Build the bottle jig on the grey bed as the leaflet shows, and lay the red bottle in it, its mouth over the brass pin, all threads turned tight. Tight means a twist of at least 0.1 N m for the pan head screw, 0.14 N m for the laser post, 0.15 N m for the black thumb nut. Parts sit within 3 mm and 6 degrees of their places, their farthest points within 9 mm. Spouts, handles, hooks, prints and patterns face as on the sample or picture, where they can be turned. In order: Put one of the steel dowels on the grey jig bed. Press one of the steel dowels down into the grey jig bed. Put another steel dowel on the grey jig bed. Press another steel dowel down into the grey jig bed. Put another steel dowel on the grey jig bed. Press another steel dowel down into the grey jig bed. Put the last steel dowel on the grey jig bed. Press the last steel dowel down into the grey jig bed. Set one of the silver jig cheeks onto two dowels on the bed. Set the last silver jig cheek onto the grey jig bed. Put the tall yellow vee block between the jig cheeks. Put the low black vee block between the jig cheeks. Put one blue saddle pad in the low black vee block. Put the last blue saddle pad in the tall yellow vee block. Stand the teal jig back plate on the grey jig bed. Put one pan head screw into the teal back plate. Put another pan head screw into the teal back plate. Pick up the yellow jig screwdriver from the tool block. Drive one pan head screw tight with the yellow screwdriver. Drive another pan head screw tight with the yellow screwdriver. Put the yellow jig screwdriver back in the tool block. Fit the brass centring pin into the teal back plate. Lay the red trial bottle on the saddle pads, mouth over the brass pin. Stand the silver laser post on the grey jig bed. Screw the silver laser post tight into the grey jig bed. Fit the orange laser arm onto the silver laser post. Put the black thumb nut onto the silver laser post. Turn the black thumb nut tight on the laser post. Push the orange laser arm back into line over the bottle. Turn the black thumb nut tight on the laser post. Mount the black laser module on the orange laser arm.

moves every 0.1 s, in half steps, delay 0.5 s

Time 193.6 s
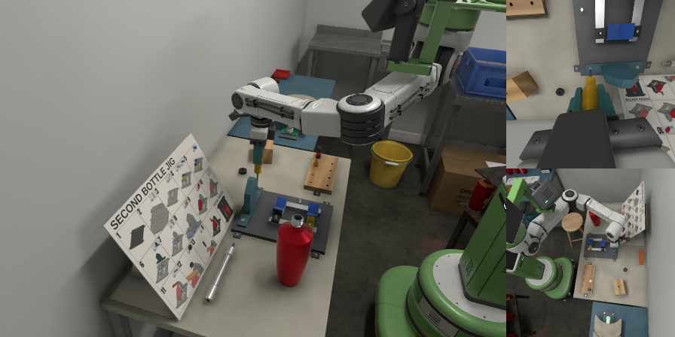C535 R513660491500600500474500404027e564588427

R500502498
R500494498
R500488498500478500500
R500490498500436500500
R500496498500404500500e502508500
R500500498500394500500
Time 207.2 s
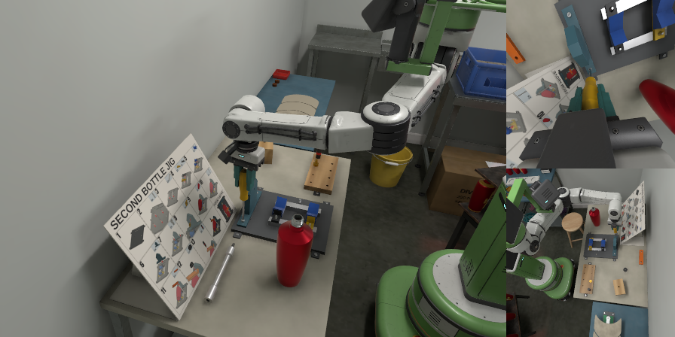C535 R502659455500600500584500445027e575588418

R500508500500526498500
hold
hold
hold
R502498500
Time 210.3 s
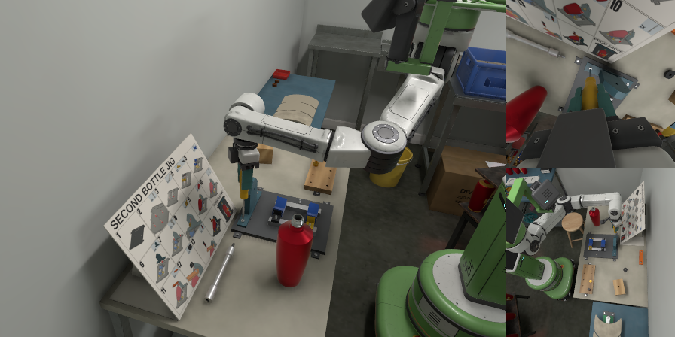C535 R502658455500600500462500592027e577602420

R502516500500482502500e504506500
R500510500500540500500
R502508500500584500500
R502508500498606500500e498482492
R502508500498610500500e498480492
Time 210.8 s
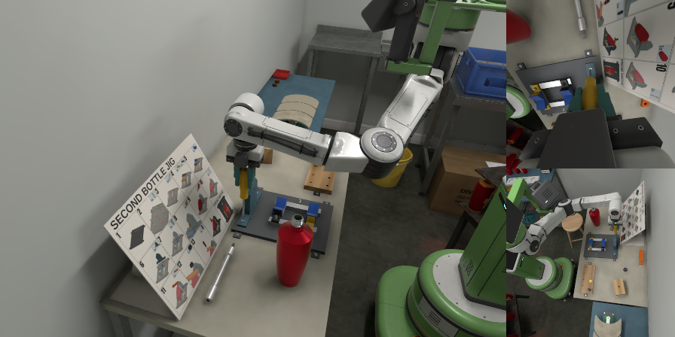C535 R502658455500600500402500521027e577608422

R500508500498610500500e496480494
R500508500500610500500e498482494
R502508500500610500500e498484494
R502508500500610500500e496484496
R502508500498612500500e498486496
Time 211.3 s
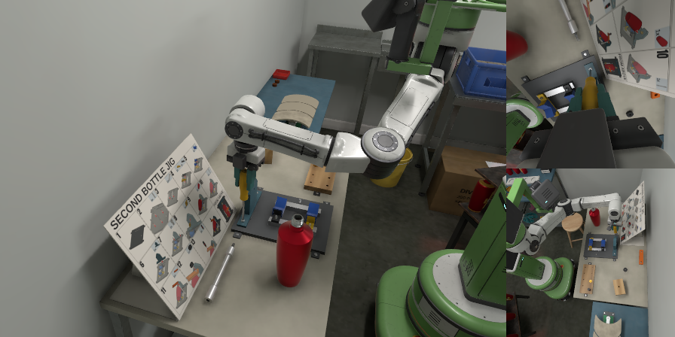C535 R502660455499600500417499556027e578606421

R500508500498612500500e498488498
R500508500500610500500e496498502
R500508500500610500500
R502508500500610500500
R502508500498610500500
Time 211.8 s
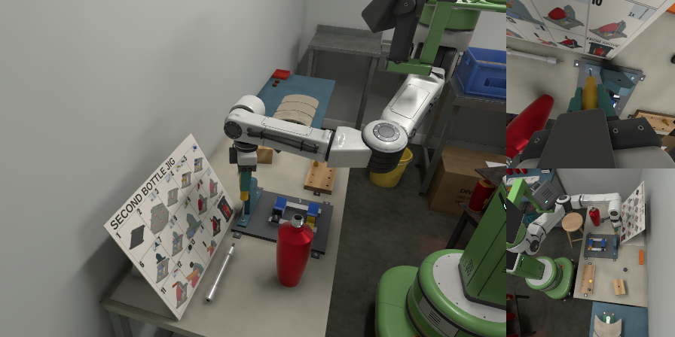C535 R503660455500600500500500600027e577601419

R500508500498610500500e496486498
R500508500500612498500e496482498
R500508500500612498500e496488500
R502508502498610500500e496490500
R502508502498610500500e496490500
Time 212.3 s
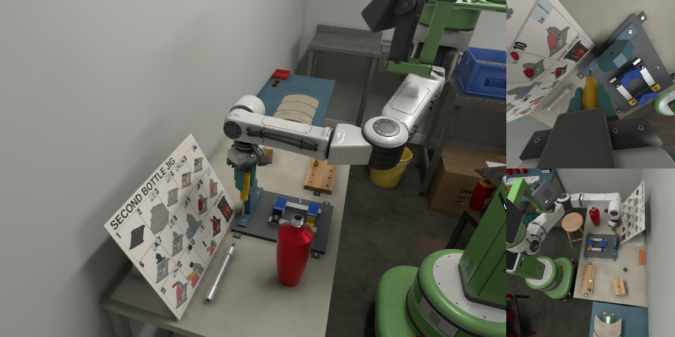C535 R502660455500600500583500556027e577599419

R502508500500610500500e496490500
R500508500500610498500e498492500
R502508500500612500500e496492500
R502508502498612500500e498484498
R502508500498604500500e498482498
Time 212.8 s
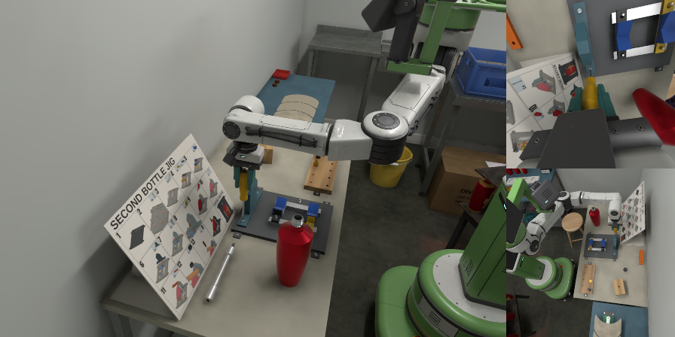C535 R502660455500600500592500462027e576595418

R500508500500566498500e498488500
R500508500500526498500
hold
hold
R502508500500502500500
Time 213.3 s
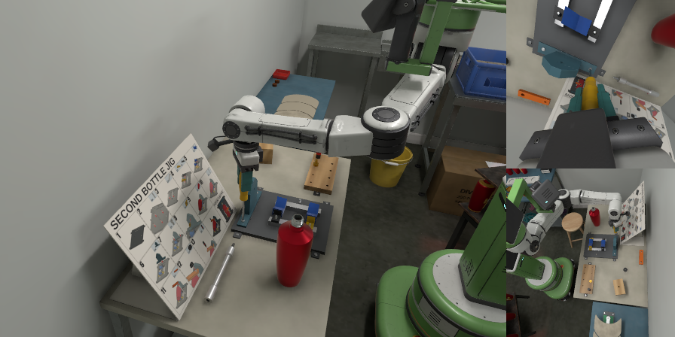C535 R502660455499600500519500402027e576591418

R502502500
R502494500
R502490500500478500500
R502490500500436500500
R502496498500404500500e504504498
R500500498500394500500
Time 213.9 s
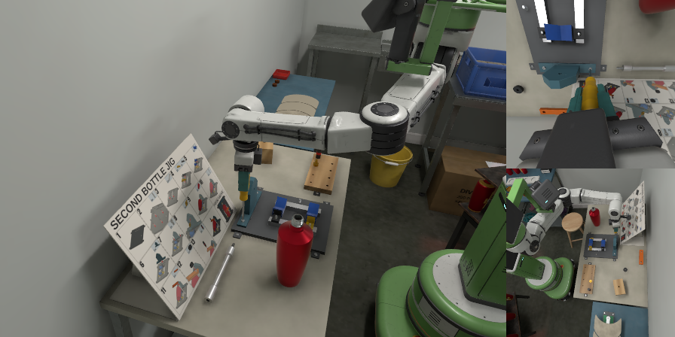C535 R502660455500600500490500400027e575589418

R500500500500392500500
R502500502500392500500e502506500
R502498500500392500500
R500498500500392500500
R500500500500392500500e500510502
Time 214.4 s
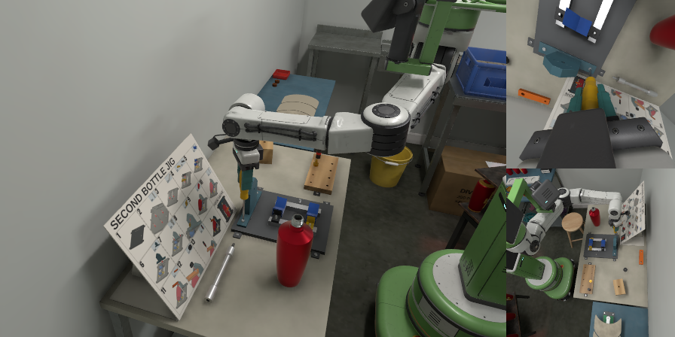C535 R502658455500600500539500408027e575590418

R502500500500394500500
R502498500500394500500
R500500502500392500500e502512502
R500498502500392500500
R500498500500392500500e500508502
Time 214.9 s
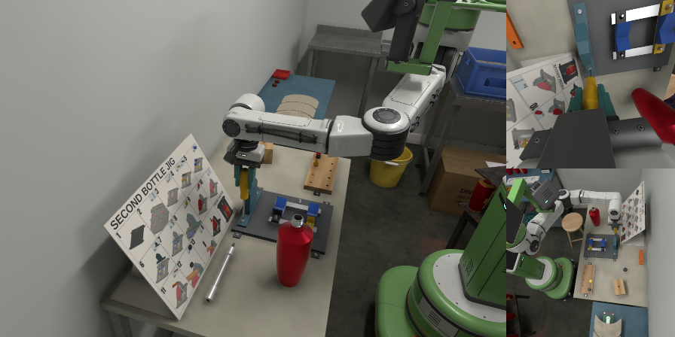C535 R502658455500600500598500481027e576592418

R500500500500392500500
R500500500500392500500
R502500502500392500500e502512502
R500498502500392500500
R500498500500392500500
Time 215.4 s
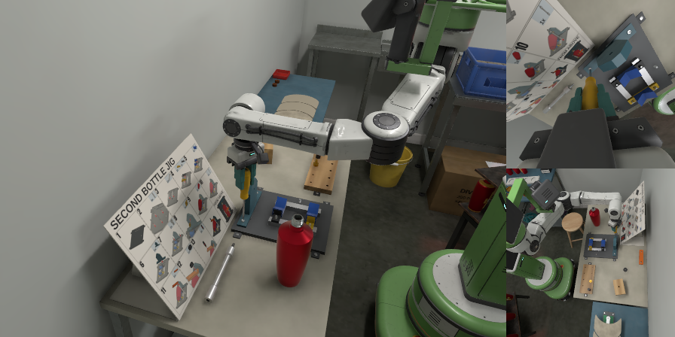C535 R503658455500600500571500571027e576595418

R500500500500392500500e502514504
R500498500500392500500
R500500502500392500500
R500500502500392500500e504518504
R500498500500392500500
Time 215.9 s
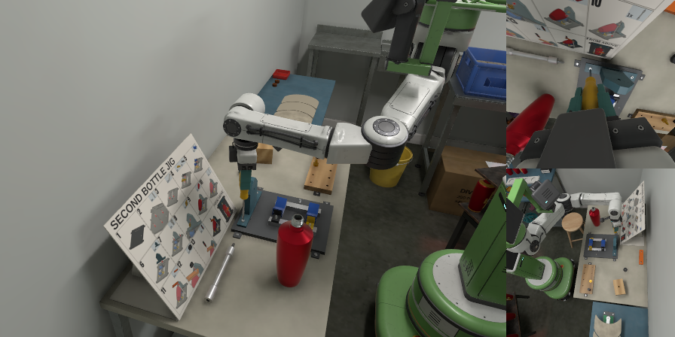C535 R502658455500600500481500598027e577598419

R500502498500416500500
R500514500500456500500
R500514500500510500500e502500498
R502508500500564500500e500486494
R502508500500598500500e500484494
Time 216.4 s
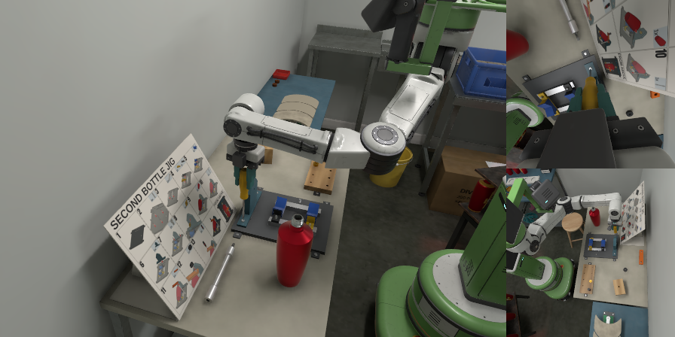C535 R502658455500600500408500538027e577603420

R502508500498610500500e500484494
R502508500498610500500e496484496
R502508500500610500500e496484496
R502508500500610500500e498486496
R502508500500610500500e496488498
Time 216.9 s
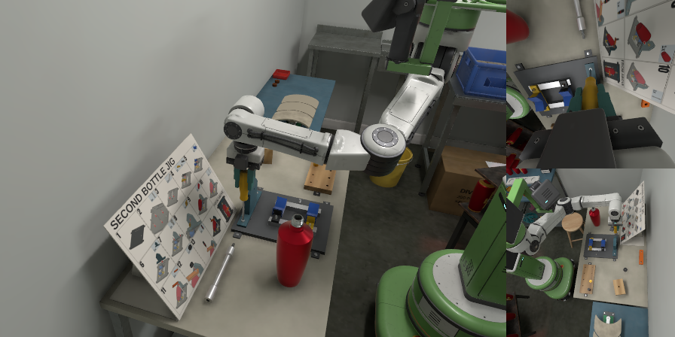C535 R502660455500600500408500538027e577604421

R502508500500612500500e498490498
R500508500500612500500e496486498
R500508500500610500500e496486498
R502508502498610500500e494486500
R502508502498610500500
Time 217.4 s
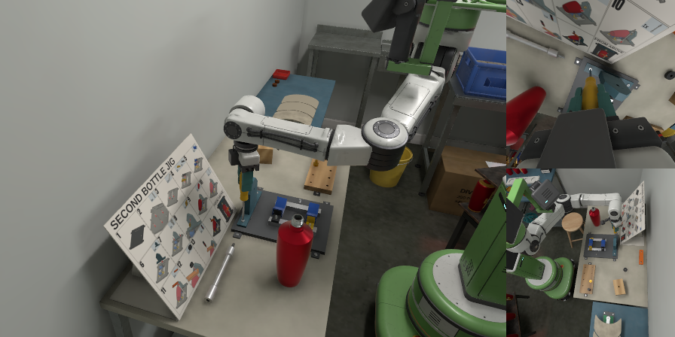C535 R503660455500600500480500598027e577600419

R502508500500612500500
R500508500500612498500
R500508500500610498500e496488500
R502508500500610498500e496488500
R502508500500610500500e496490500
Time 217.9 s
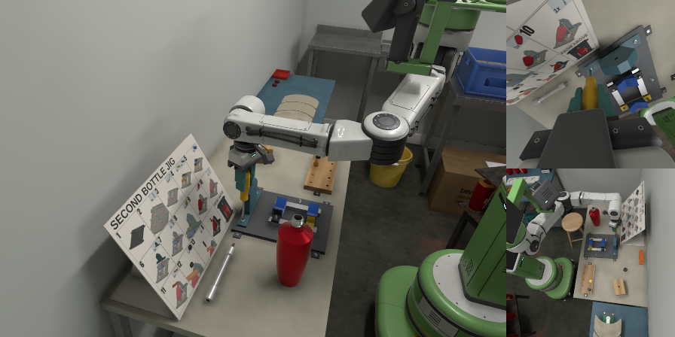C535 R502660455499600500571501571027e576595418

R502508500500612500500e498494500
R502508502498612500500e494492502
R502508500498610500500e494492502
R502508500500610498500e496494502
R502508500500610498500e496496502
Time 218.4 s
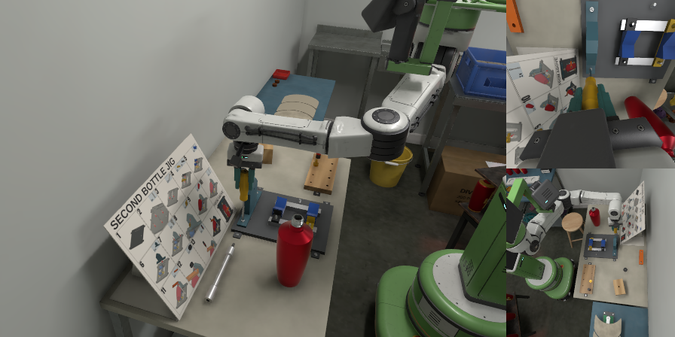C535 R502660455500600500598500481027e576593418

R502508500498612500500e496496502
R502508500498588500500e496498502
R502508500500546498500
hold
hold
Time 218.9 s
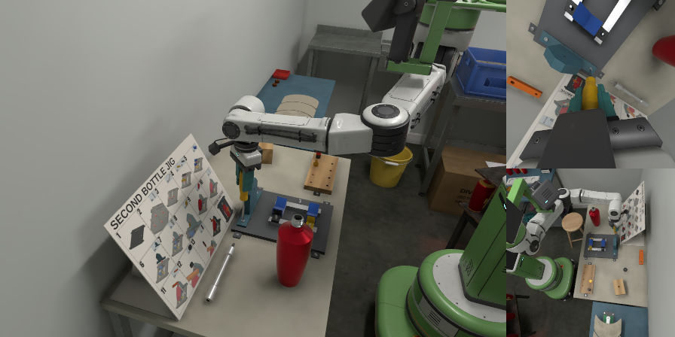C535 R502660455500600500538500408027e575590418

hold
R502498500
R502490498500494500500
R502490498500458500500
R502494500500418500500e500500500
